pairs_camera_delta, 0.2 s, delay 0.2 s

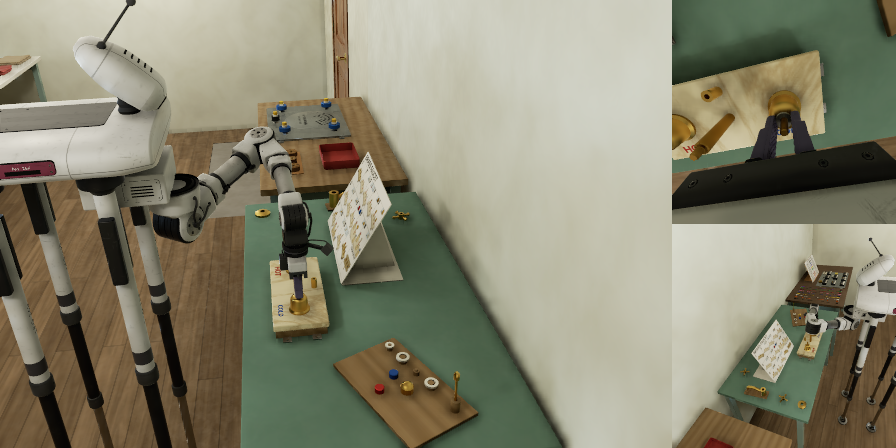R -101 180 1629, 3 88 47, 13 46 -88, 20. Base. Camera 1027, -3 -88 -47

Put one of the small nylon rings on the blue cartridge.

position x=+0 y=+1 z=+1 grip=+15 | base forward=+0 left=+0 turn_left=+0.0
